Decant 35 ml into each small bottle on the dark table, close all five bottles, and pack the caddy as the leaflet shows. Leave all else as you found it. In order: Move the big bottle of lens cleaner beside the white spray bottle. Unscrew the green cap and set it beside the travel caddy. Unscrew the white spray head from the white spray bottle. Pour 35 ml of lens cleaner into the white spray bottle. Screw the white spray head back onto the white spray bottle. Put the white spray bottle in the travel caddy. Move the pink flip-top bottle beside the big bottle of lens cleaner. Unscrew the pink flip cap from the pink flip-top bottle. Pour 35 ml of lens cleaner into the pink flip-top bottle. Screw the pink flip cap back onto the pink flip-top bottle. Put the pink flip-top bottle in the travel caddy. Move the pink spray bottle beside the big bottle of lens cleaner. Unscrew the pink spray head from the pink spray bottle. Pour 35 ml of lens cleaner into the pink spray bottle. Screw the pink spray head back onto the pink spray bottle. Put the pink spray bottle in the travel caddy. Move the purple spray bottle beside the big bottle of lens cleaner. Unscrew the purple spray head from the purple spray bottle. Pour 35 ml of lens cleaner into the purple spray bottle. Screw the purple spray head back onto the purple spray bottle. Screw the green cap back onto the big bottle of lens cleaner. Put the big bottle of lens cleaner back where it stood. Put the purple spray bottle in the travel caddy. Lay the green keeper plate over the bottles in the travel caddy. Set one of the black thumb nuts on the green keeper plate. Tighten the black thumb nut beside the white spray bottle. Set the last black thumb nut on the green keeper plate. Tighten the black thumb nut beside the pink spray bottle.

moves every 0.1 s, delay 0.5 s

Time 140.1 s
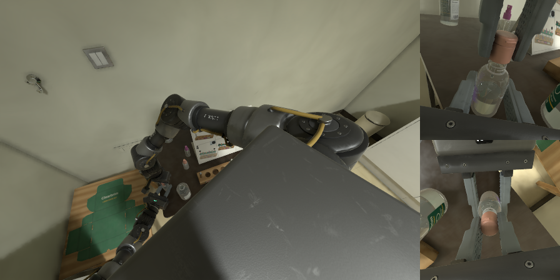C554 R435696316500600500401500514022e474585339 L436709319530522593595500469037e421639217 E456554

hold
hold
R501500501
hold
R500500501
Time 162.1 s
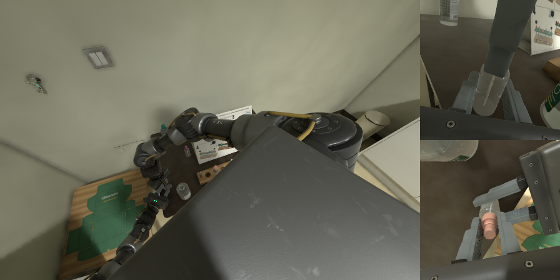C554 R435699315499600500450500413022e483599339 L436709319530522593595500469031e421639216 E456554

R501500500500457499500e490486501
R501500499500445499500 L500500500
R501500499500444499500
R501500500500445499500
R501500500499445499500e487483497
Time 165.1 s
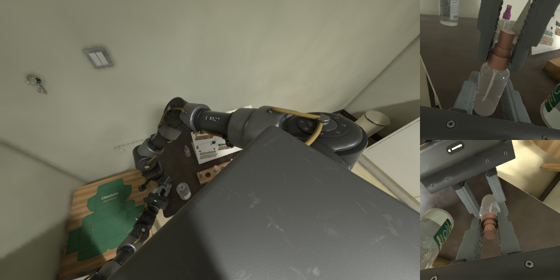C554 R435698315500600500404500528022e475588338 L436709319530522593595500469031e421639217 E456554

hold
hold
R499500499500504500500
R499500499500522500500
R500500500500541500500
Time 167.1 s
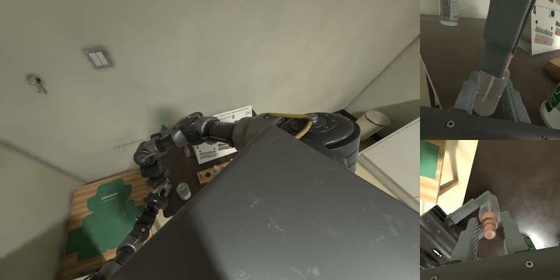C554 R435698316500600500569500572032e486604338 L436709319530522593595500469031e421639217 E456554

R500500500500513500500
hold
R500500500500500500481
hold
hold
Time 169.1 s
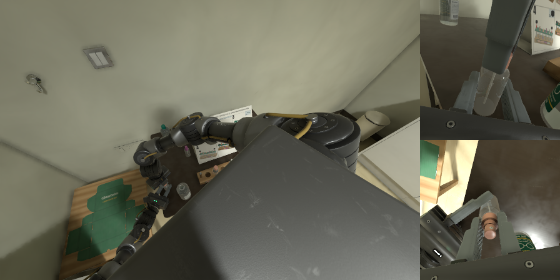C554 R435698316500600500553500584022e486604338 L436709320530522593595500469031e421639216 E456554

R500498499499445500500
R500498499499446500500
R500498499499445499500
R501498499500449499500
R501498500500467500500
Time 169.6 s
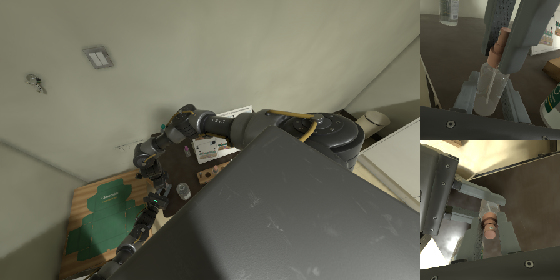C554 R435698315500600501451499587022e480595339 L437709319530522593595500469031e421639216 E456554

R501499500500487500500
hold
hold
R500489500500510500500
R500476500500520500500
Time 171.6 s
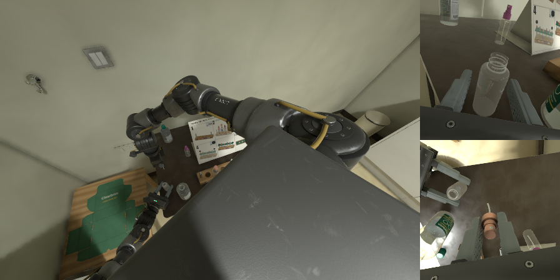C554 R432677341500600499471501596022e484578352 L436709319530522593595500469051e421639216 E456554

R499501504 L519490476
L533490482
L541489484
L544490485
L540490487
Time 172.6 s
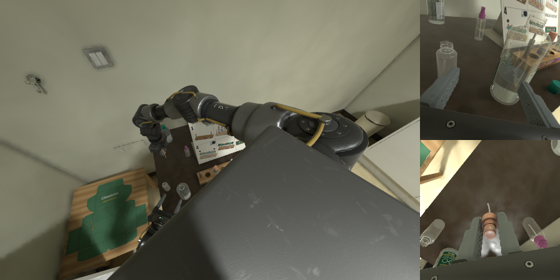C554 R430682358500600500521500598022e482583348 L453700298529523593595500470083e416641189 E456554

hold
L503502509
L506504519
L509506528
L509507531
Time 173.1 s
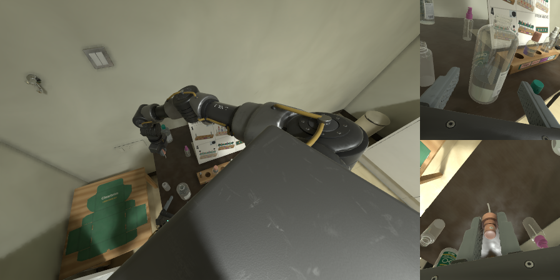C554 R430683357500600500521500598022e482583348 L460699296530522593595500470083e419642187 E456554

L509506528
L507505521
L504503511
L501501503500500499500
hold
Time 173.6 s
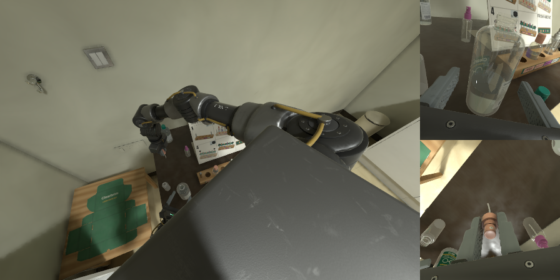C554 R430683357500600500521500598022e482583348 L463701306530522593595500470083e424643196 E456554

L500500500500500500473
hold
hold
hold
hold
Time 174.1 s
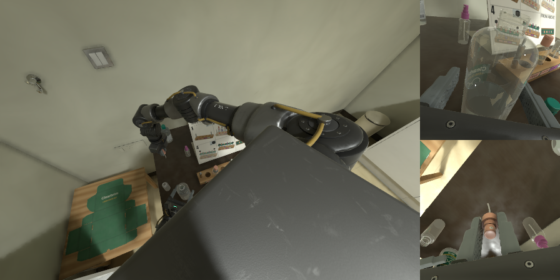C554 R430682358500600500521500598022e482583348 L465702311530521593595500469083e427643203 E456554

hold
hold
hold
L500491499498500493500
L500483499495499485500
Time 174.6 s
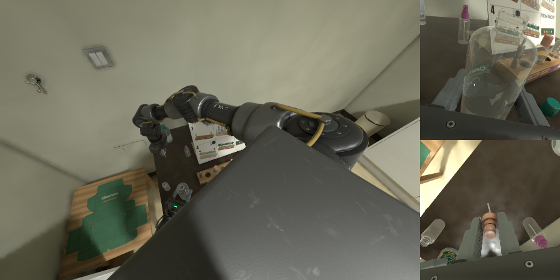C554 R430683357500600500521500598022e482583348 L465702311530522593595500469062e427643203 E456554

L498481500494499480500
L497486501494500478500
L496490501493500476500
L497492502493500476500
L497493502493500476500
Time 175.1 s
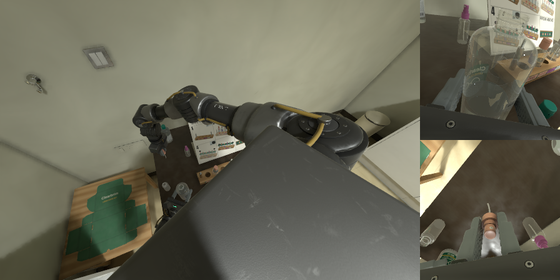C554 R430683357500600500521500598022e482583348 L465700311531522593595493470062e426643202 E456554

L497493502493500477500
L496494501493500477500
L496495501493500477500
L496497501493500478500
L497499501493500479500
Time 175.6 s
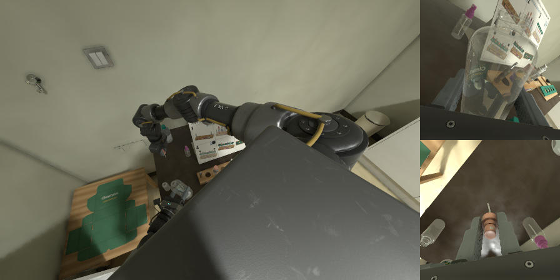C554 R430683357500600500521500598022e482583348 L463694312540518590582448475062e422642200 E456554

R500500500 L497503501493500479500
L496506502494500479500
L496508501494500479500
L496507501494500480500
L498505501494500483500
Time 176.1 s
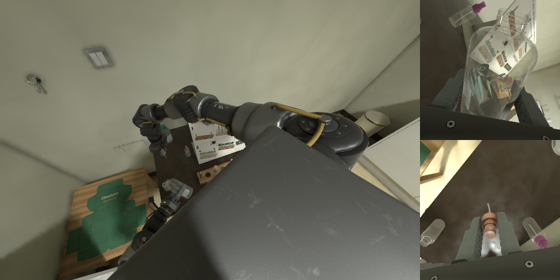C554 R430683358500600500521500598022e482583348 L461692312546513588557420482062e421642201 E456554

L498501501495500486500
L498499500496500488500
L499498500497500490500
L500498501498500494500
hold
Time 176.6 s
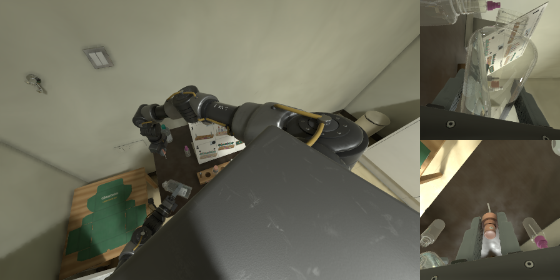C554 R430683357500600500521500598022e482583348 L459695313549505587524403492062e424642206 E456554

L500499500
hold
hold
hold
hold
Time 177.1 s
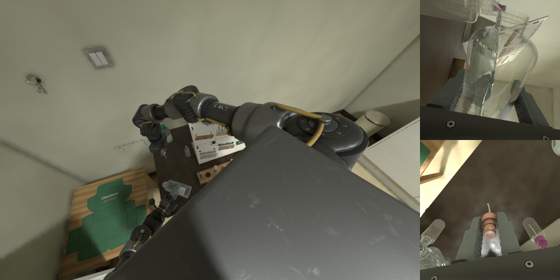C554 R430683358500600500521500598022e482583348 L459695313550502587507400498062e425642209 E456554

hold
hold
hold
hold
hold
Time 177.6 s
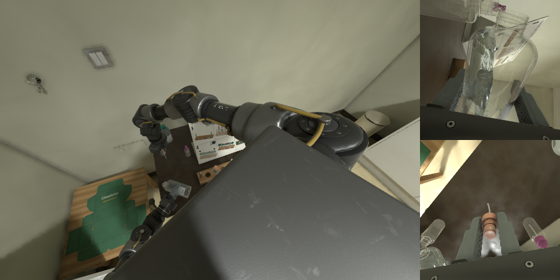C554 R430683358500600500521500598022e482583348 L459695313550502587507400498062e425642209 E456554

hold
hold
hold
L500499500500500499500
L500498500500500498500
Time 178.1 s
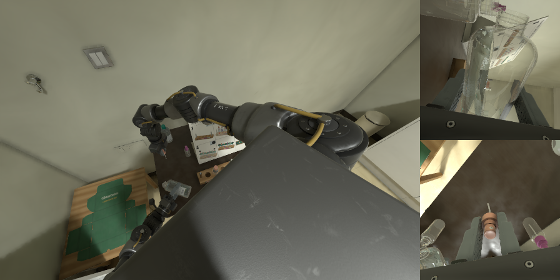C554 R430683358500600500521500598022e482583348 L459695313550502587507400498062e425642209 E456554

L500497500500500497500
hold
L501498499500500498500
L501498500499500498500
L500498500
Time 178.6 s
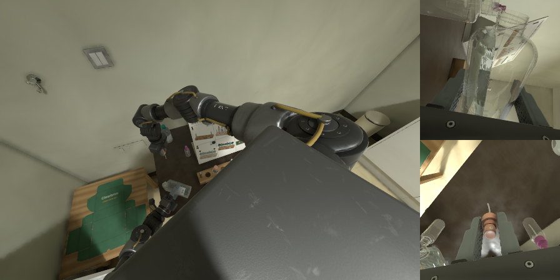C554 R430683358500600500521500598022e482583348 L459695313550502587506400499062e425642209 E456554

hold
hold
hold
hold
hold
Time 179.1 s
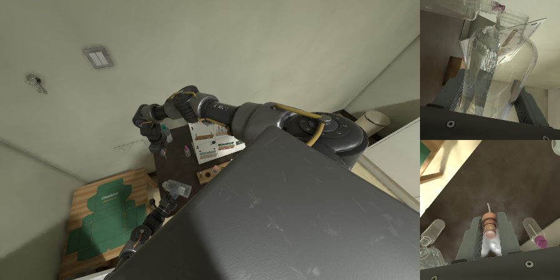C554 R430683358500600500521500598022e482583348 L459694313550501587502400499062e425642209 E456554

hold
L501499500500500499500
hold
L500499499500500499500
L500499499
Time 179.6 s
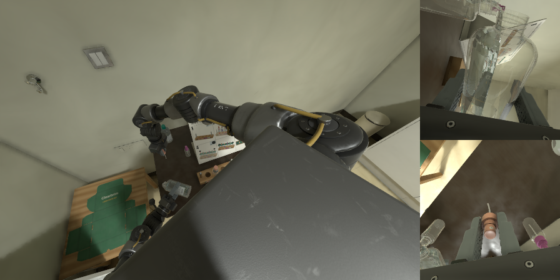C554 R430683358500600500521500598022e482583348 L459694313550501587502400500062e425642208 E456554

hold
hold
hold
hold
hold
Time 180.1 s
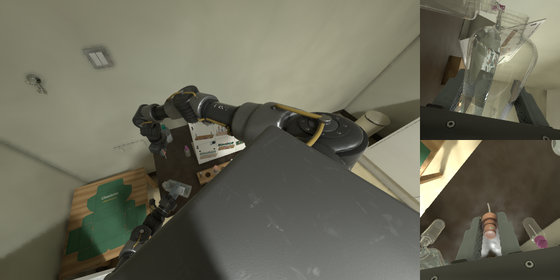C554 R430683357500600500521500598022e482583348 L459693313550500587501400500062e425642208 E456554

L500499500500500499500
hold
hold
hold
hold
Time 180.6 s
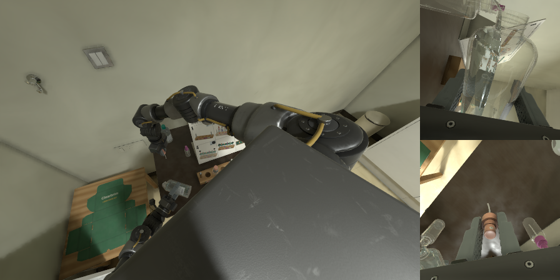C554 R430683358500600500521500598022e482583348 L459693313550500587501400500062e425642208 E456554

hold
hold
hold
L500499500500501499500
hold
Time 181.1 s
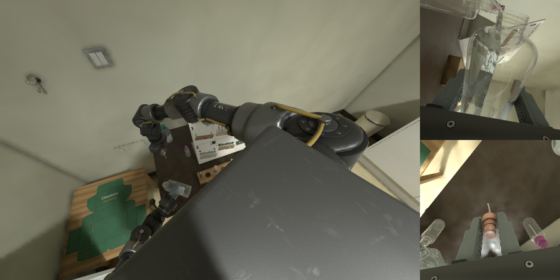C554 R430683358500600500521500598022e482583348 L459693313550500587500400500062e425642208 E456554

hold
hold
hold
hold
hold
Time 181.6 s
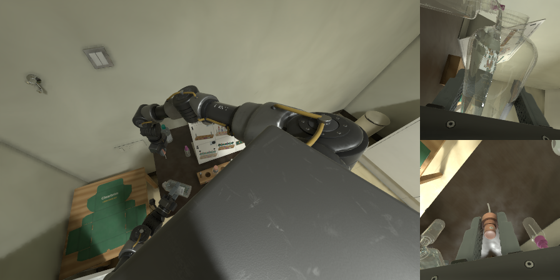C554 R430683358500600500521500598022e482583348 L459693313551500586499400500062e425642209 E456554

hold
hold
hold
hold
hold
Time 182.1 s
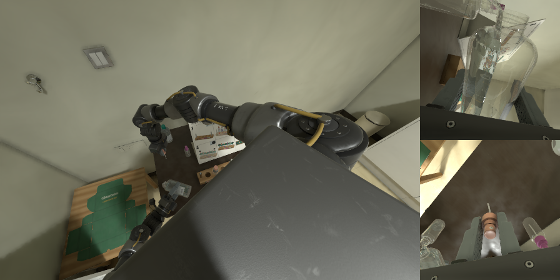C554 R430683358500600500521500598022e482583348 L459693313551500586499400500062e425642209 E456554

hold
hold
hold
hold
L501499500499499499500
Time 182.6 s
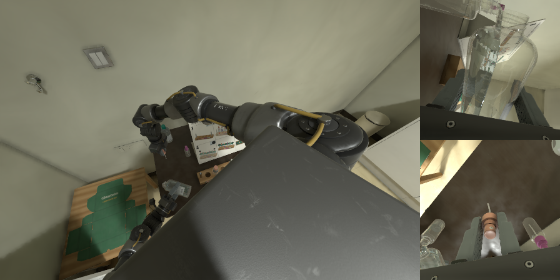C554 R430683358500600500521500598022e482583348 L459693313551500586499400500062e425642209 E456554

hold
L500499500
hold
hold
hold
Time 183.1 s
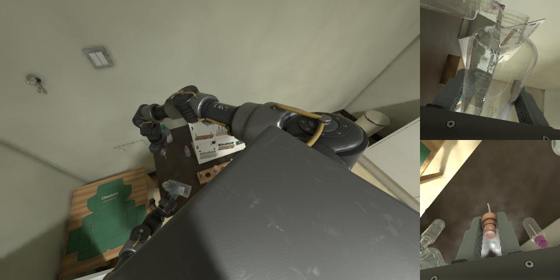C554 R430683357500600500521500598022e482583348 L459693313550500586499400500062e425642209 E456554

hold
hold
hold
hold
hold
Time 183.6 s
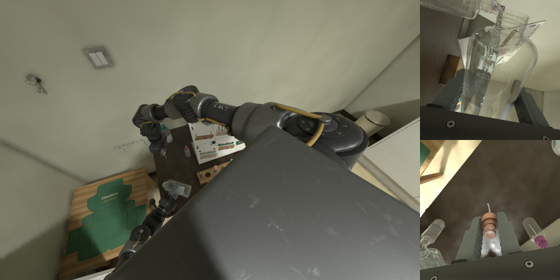C554 R430683358500600500521500598022e482583348 L459693313550500587498400501062e425642208 E456554

hold
hold
hold
hold
hold
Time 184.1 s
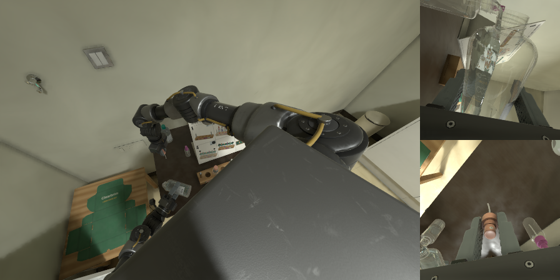C554 R430683358500600500521500598022e482583348 L459693313550500587498400501062e425642208 E456554

hold
hold
L500499499
hold
L500499500500501499500
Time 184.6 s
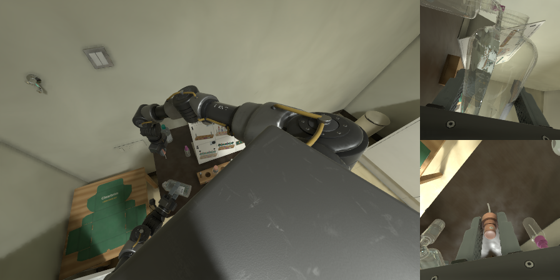C554 R430683358500600500521500598022e482583348 L459693313550500587498400501062e425642208 E456554

hold
L501499500500500500500
hold
hold
L500500500
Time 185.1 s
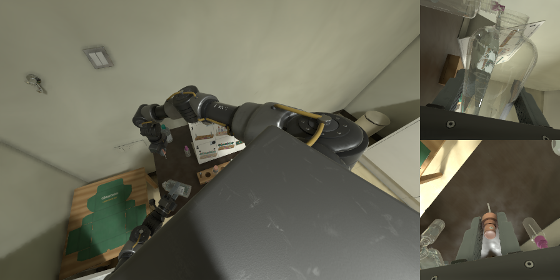C554 R430683358500600500521500598022e482583348 L459693313550500587498400501062e425642208 E456554

hold
hold
hold
hold
L500499500
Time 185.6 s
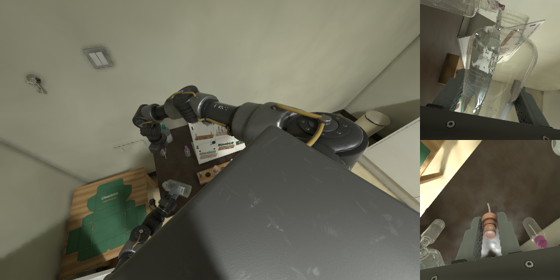C554 R430683358500600500521500598022e482583348 L459693313550500586498400501062e425642208 E456554

L500499500500500499500
hold
hold
hold
hold
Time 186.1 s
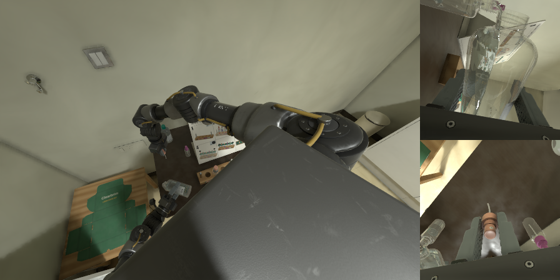C554 R430683358500600500521500598022e482583348 L459693313550500586498400501062e425642208 E456554

hold
hold
hold
hold
hold
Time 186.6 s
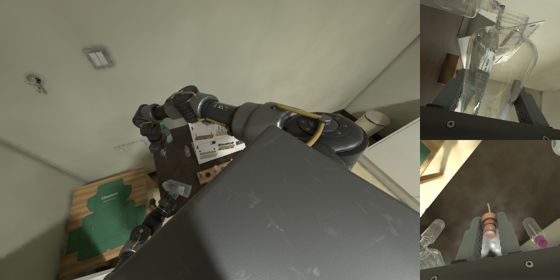C554 R430683358500600500521500598022e482583348 L459693313550499586497400501062e425642208 E456554

L499501499501500502500
L499503500502500505500
L499505500502500507500
L500505500502500506500
L500503500501500504500
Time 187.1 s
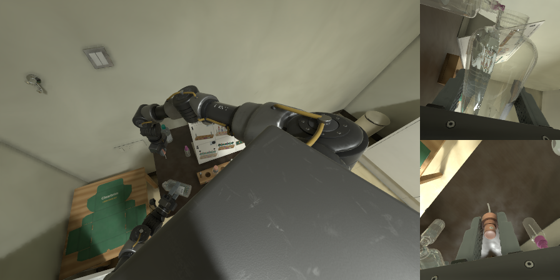C554 R430683358500600500521500598022e482583348 L459693313550499586497400501062e425642208 E456554

hold
hold
hold
hold
hold
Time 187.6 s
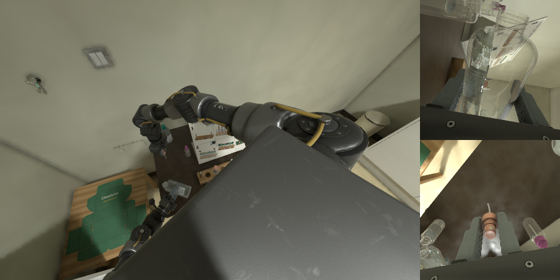C554 R430683358500600500521500598022e482583348 L459695313550501586506400498062e425642209 E456554

hold
hold
hold
hold
hold
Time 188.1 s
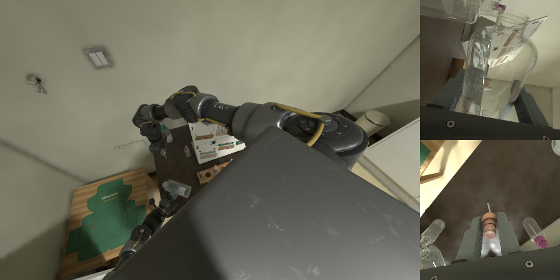C554 R430683358500600500521500598022e482583348 L459695313550502586506400498062e425642209 E456554

hold
hold
hold
hold
L502495499503500508500
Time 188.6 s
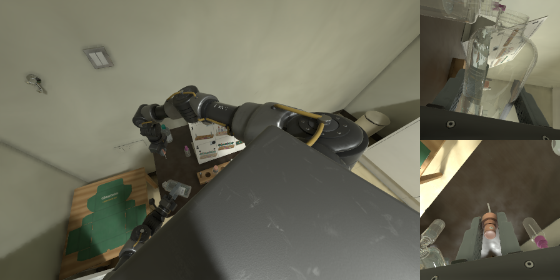C554 R430683358500600500521500598022e482583348 L459695313550502586506400498062e425642209 E456554

L504491498505500516500
L505490498506500520500
L504491498507500521500e497501484
L504492498508500522500
L504495498507500523500
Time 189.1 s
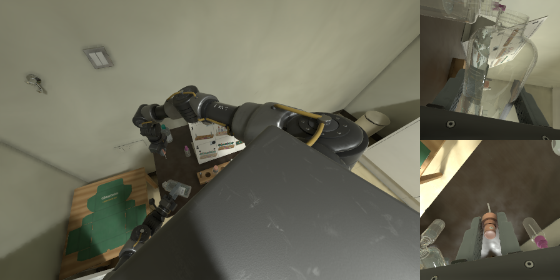C554 R430683357500600500521500598022e482583348 L459694313550502586510401497062e425642208 E456554

L504498499507500522500
L503501499507500522500
L503503499508500522500
L503506499507500523500
L504507499507500523500
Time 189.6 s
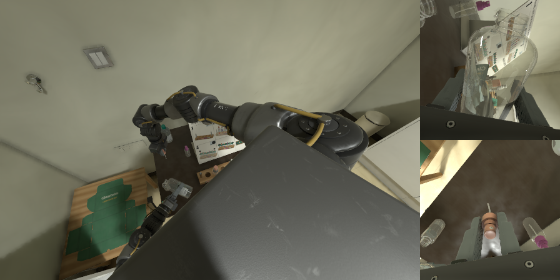C554 R430683358500600500521500598022e482583348 L461690313548511587547413485062e422642201 E456554

L504507499507500522500
L503508498507500522500
L503508498507500522500
L503508499507500522500
L504508499507500522500
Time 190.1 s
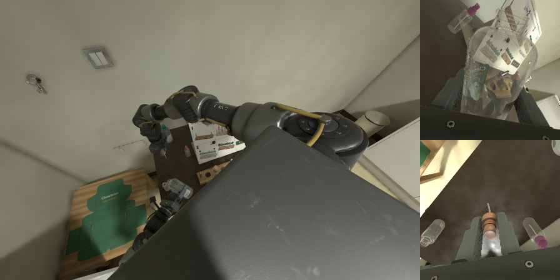C554 R430683358500600500521500598022e482583348 L463692312541518589578442476062e421642199 E456554

L503511499506500521500
L501513499505500518500
L501513500504500511500
L500511500502500506521
hold
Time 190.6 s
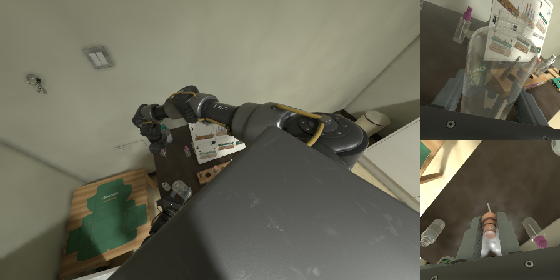C554 R430683358500600500521500598022e482583348 L464696312534521591593476471062e423643199 E456554

L500502499
hold
hold
hold
hold
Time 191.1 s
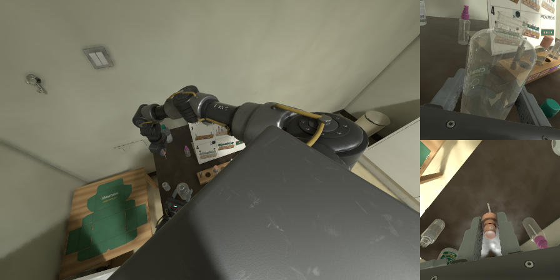C554 R430683358500600500521500598022e482583348 L465702311529522593595500470072e427644202 E456554

hold
R500499498500498500500
R501499490500490500500
R502497481500479500500 L500499499
R503496471500468500500 L497497490
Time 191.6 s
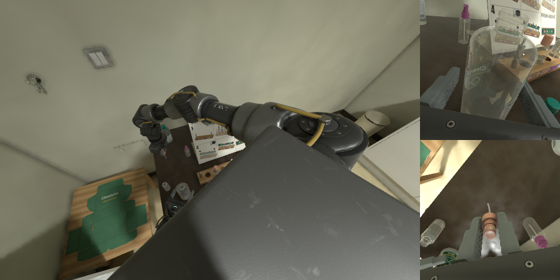C554 R430683358500600500521500598022e482583348 L465702311530522593595500470083e428644202 E456554

R504495464499460500500 L494495479
R504495459499457500500 L489493467
R504494459500456500500 L486491463501500500470
R504495459500456500500 L480494470
R504495460499456500500 L475499484
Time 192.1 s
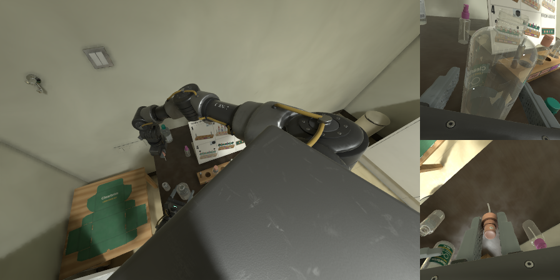C554 R431682352500600500501500600022e483583349 L465702311530522593595500470083e428644202 E456554

R505496461499456499500 L465505501
R505496464500459500500 L458510512
R503496469500466500500 L454511517
R502497477499475499500 L456511516
R501498487499486499500 L464508513
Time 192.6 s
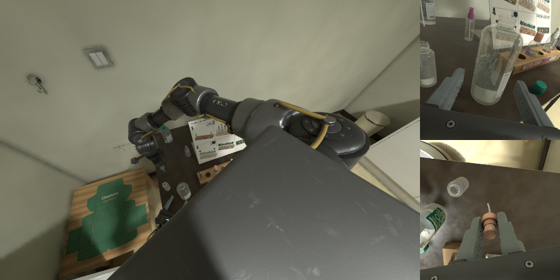C554 R433679330500600500424500566022e480577350 L456699296529522593595500470056e417641187 E456554

R501499495500495500500 L476506509
L488503505499500500500
R501500501 L496501502
hold
hold
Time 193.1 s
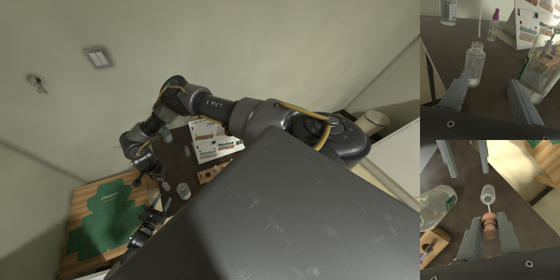C554 R434677316500600500402501518022e475573345 L435704302530521593595500470053e411639196 E456554

L503502509
L506505519
L510506529
R500501501 L510507531
R499506500 L509506528
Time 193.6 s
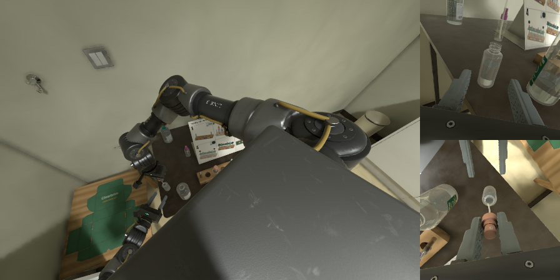C554 R434677316500600500401500517022e475573345 L431705304530522593595500470053e410638198 E456554

R499513499 L506505521500499500470
R499518499 L503503512
R500521500
R502525500
R502527500
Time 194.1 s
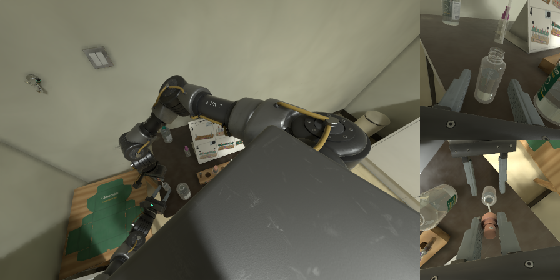C554 R434678316500600500402500517022e475574345 L435708316530522593595500469053e418639212 E456554

R502524500 L500500500
R501518500
R500510500
hold
hold
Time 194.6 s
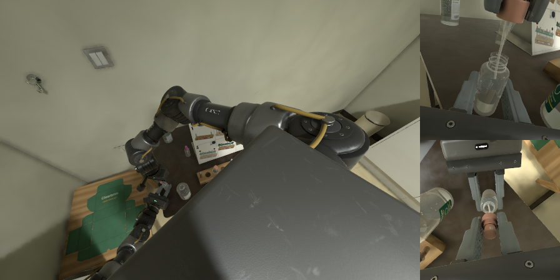C554 R435689316500600500402501517022e475580342 L436709320529522593595500470031e421639217 E456554

hold
hold
R501502501
R501504501
R501505500
